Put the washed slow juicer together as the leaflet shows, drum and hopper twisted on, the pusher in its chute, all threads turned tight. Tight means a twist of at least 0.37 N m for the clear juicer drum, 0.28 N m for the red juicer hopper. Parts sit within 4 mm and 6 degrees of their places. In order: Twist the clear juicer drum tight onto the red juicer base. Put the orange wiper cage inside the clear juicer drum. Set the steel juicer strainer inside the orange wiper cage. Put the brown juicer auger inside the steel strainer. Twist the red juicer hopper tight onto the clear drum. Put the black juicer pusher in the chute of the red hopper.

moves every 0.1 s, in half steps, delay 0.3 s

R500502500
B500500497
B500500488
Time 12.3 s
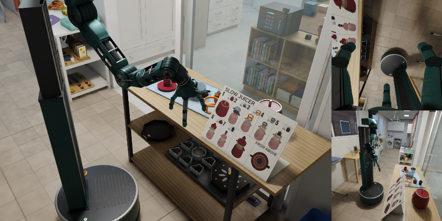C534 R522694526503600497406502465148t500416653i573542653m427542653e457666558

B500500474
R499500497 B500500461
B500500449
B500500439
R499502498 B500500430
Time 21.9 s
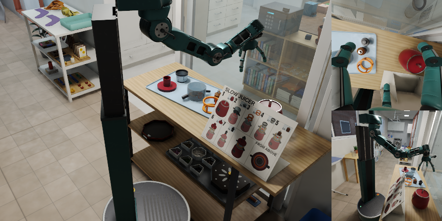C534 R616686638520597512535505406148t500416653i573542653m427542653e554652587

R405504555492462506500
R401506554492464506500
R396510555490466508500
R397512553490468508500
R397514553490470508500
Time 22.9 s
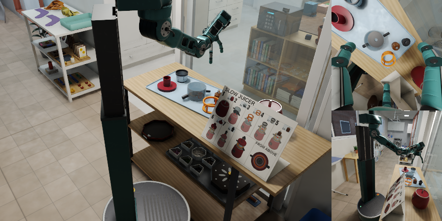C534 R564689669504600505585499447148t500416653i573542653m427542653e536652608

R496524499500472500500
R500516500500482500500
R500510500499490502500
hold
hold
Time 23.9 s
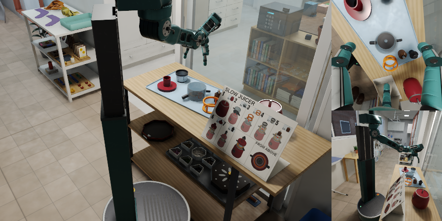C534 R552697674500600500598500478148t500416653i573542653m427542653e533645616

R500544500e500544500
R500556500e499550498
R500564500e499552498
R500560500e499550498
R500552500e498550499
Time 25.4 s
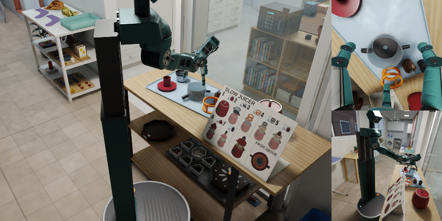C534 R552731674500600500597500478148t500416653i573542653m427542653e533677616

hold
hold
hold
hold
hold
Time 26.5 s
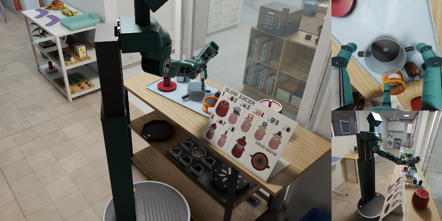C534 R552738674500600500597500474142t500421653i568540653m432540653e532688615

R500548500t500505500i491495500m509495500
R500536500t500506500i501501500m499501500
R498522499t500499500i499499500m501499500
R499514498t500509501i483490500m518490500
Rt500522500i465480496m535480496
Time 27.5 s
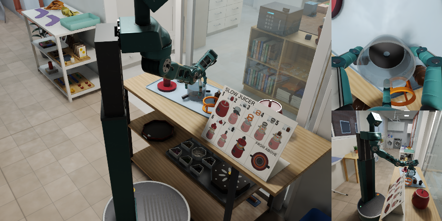C534 R551749672500600500594500466113t500434653i556532652m445532652e531693612

hold
R500490500
R499474502
R504450509502500499500
R509430515502502499500
R521410516500506500500
R532398511500512500500
R552404497500522500500
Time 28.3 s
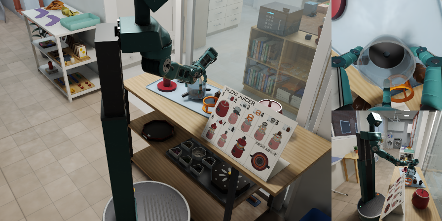C534 R551745673500600500594500466112t500434653i556532652m445532652e531692612

R566422485500532500500
R575436475500540500500
R574444472500540500500
R574448472500540500500
R574450472500540500500
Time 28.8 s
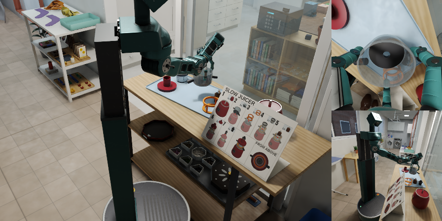C534 R560724675500600500590500455112t500434653i556532652m445532652e538681615

R572450472500540500500
R574450472501540498500
R574448472501540498500
R572450470501540498500
R570452469500540500500
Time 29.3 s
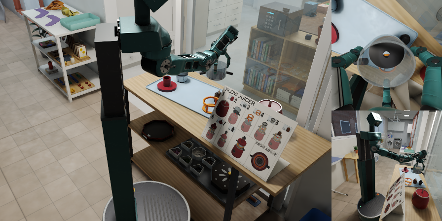C534 R580708667500600500566500425112t500434653i556532652m445532652e548673610

R569456467500538500500
R566460464501538498500
R563466459501540498500
R557474457501540498500
R554478454501540498500
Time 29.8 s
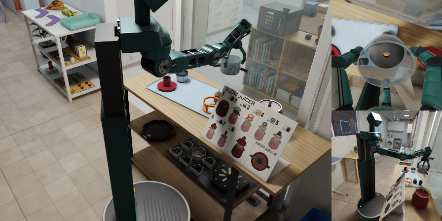C534 R597697660500600500538500408112t500434653i556532652m445532652e557661605

R551484449501540498500
R547490446500540500500
R543496441500538500500
R539500438500538500500
R534508435500540500500
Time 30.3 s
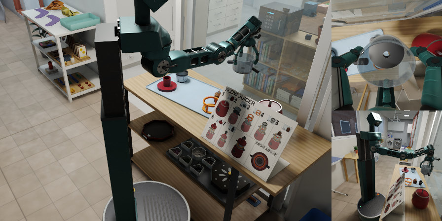C534 R614690649500600500500500400112t500434653i556532652m445532652e562657598

R531514432500540500500
R529518429501540498500
R528520427498540499500
R526522426498540499500
R524520426500538500500
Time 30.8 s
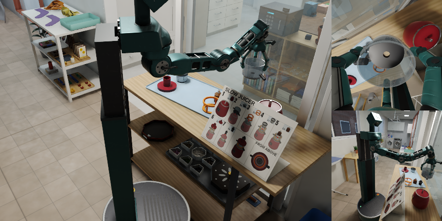C534 R623690634500600500469500405112t500434653i556532652m445532652e565664590

R524522426500538500500
R526520426500540500500
R526522426498540499500i457474491
R526522426498540499500i457474491
R525522428500538500500i457474491
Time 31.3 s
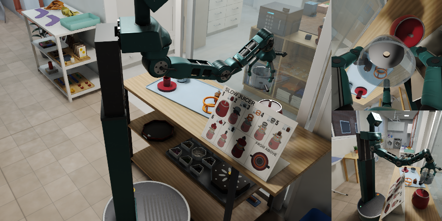C534 R630695616500600500438500421112t500434653i556532652m445532652e567673581

R523518436500534500500i457473491
R517514451498526499500i457473491
R511510466498518499500i457473491
R505504483i457473491
Ri457473491
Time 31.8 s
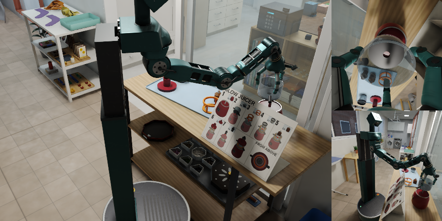C534 R638701596500600501413500450112t500434653i556532652m445532652e567678572

Ri457473491
Ri457473491
Ri457473491
Ri457473491
R498500501i457473491
Ri457473491
Ri457473491
Ri457473491
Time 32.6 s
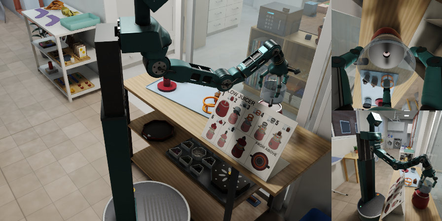C534 R639703591500600500410500457112t500434653i556532652m445532652e568679571

Ri457473491
Ri457473491
R499508502500502500500i457473491
R498524501i457473491
R498538501i457473491
R498546499i457473491
R498542499t500531498i457473491
R498532499i457473491
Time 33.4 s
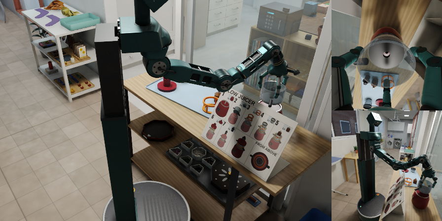C534 R639705592500600500409500458112t500434653i556532652m445532652e567680571

R500520500i457473491
R500516500i457473491
R498512499i457473491
Ri457473491
Ri457473491
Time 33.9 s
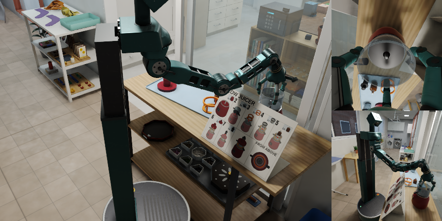C534 R639714592500600500409500458112t500434653i556532652m445532652e565685570

Ri457473491
Ri457473491
R500508500t500516500i477486499m522487499
Rt500501500i500500501m500500501
Rt500499500i501500500m499500500
Rt500499500i501501500m499501500
Rt500498500i501501500m499501500
Rt500498500i501501500m498501500
Rt500492500i507504500m493504500
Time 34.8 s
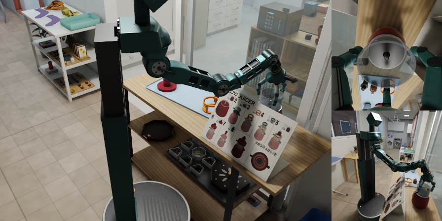C534 R639715591500600500409500458117t500432652i558533652m443533652e565685570

Rt500494500i506503500
hold
R500502500
hold
hold
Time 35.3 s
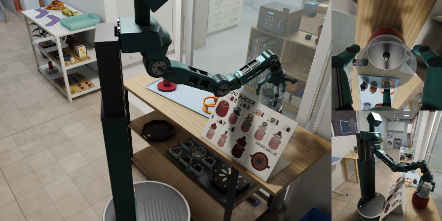C534 R639716591500600500409500458132t500425653i564537652m436537653e564686570

R500500500500492500500
R500496500500474500500
R500496500500454500500t500501500
R500498500500436500500
R500502500502428501500
R502500499502424501500
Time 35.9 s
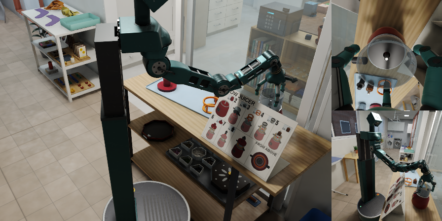C534 R639715592500600500413500451132t500425652i564537652m436537652e565685570

R501502498500424500500
R500500500500424500500
R500500500502432501500
R500500500502442501500
R498502499500462500500
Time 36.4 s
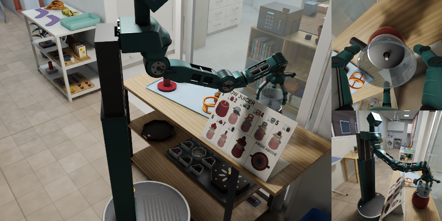C534 R639715592500600500458500409132t500426652i564537652m436537652e569677565

R500500500500482500500
hold
hold
hold
hold
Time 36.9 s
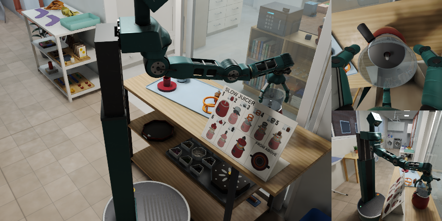C534 R639715592500600500499500400132t500426652i564537652m436537652e573664564

hold
R501504498
R502504499
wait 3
Rt500503500i497498500m502499500
Rt500508500i492496500m507496500
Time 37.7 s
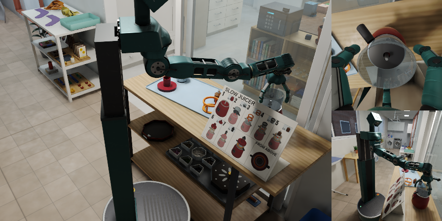C534 R639715591500600500499500400132t500426652i564537652m436537652e574662564

Rt500512500i489494500m510494500
Ri489494500m510494500
Rt500502500i496497500m501500500
Rt500507502i484491501m515491501
Rt500520501i468482498m532482498
Rt500532499i456475492m545474492
Rt500532498
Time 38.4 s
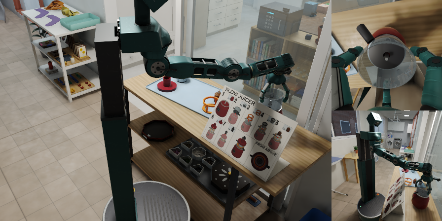C534 R639715591500600500499500400116t500433652i557533652m442533652e574662564

R500500500i457475491
R500496500
R500490500
R500486500m543475491
R500482500501514498500
R500478500501530498500
R498478499501546498500
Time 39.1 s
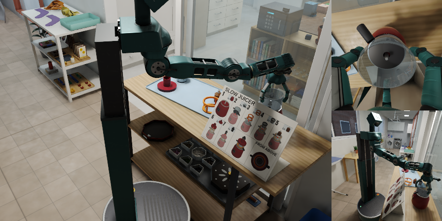C534 R639715591499600500499500400112t500435653i555532652m444532653e574662564

R496496501499554502500
R498502501499550502500
R501500502500540500500
R500508500500524500500
R498516499
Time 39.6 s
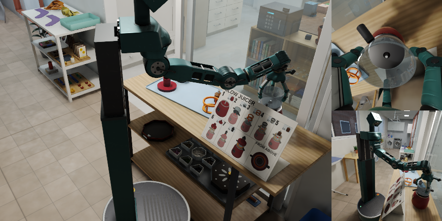C534 R639712591500600501466500406112t500435653i555532652m444532653e571673565

R498520499
R500518500
R500512500
hold
hold
